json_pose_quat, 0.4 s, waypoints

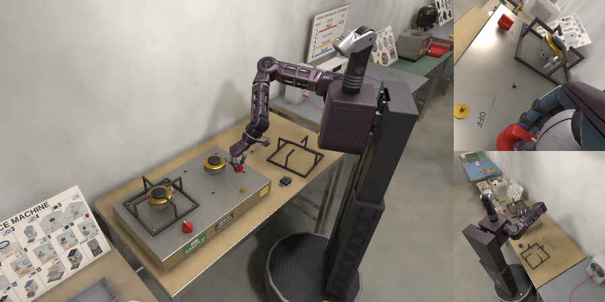R 424 82 167, 0 0 -100, 76 65 0, 7, tips 12 29 104, 21 46 106, 6 49 105, -9 36 47, -18 36 43. Base. Camera 187 1077 1030, 22 -76 -61, -96 -28 0
{"arm": {"position": [0.424, 0.082, 0.167], "rotation": [0.001, 0.416, 0.909, -0.002], "gripper": 0.007, "thumb": [0.012, 0.029, 0.104], "index": [0.021, 0.046, 0.106], "middle": [0.006, 0.049, 0.105], "ring": [-0.009, 0.036, 0.047], "little": [-0.018, 0.036, 0.043]}, "base": [0.000, 0.000, 0.000]}

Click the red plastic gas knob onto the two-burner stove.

{"arm": {"position": [0.392, 0.144, 0.146], "rotation": [-0.001, 0.269, 0.963, -0.001], "gripper": 0.000, "thumb": [0.017, 0.050, 0.096], "index": [0.017, 0.034, 0.101], "middle": [0.004, 0.040, 0.100]}}
